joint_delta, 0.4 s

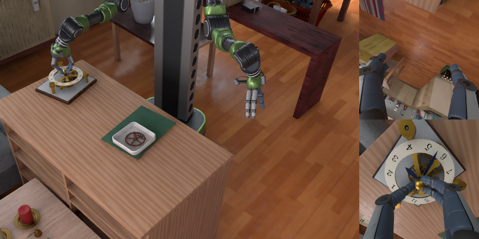R joints 3 4 94 -26 -67 -136, 538 -285 898, -1 1 -100, -73 68 1, 9, tips 0 -15 144, 12 11 145, -12 13 146. L joints 41 35 74 -29 -110 -44, 532 685 1057, 33 34 -88, -94 6 -33, 126, tips 0 75 145, 12 -74 147, -12 -74 147. Torso joints 746. Base. Camera 1761 930 2073, -67 -32 -67, -46 89 4

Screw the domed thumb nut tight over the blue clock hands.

R496505494481482538491t500515494i500494498m500488495 L500500499500500500500 B500500499
